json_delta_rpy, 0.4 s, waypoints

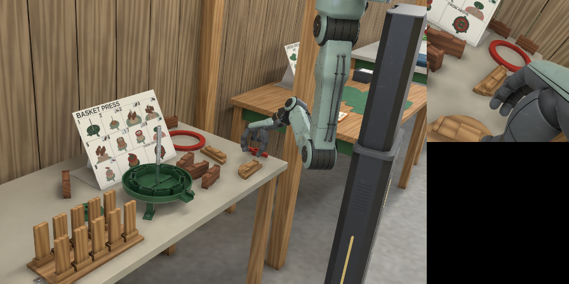R 376 -211 86, 9 15 -98, 98 -20 6, 42, tips 20 25 149, 31 86 150, 9 87 150, -14 49 80. Base. Camera -248 1508 930, 39 -83 -41, -89 -45 8

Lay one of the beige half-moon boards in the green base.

{"arm": {"position": {"x": -15.9, "y": 1.0, "z": -2.4}, "rotation": {"roll": 0.2, "pitch": 0.5, "yaw": 5.0}, "thumb": {"thumb_x": -0.1, "thumb_y": 0.6, "thumb_z": -0.1}, "middle": {"middle_x": 0.0, "middle_y": -0.2, "middle_z": -0.1}, "ring": {"ring_x": 0.0, "ring_y": 0.0, "ring_z": 0.1}}}
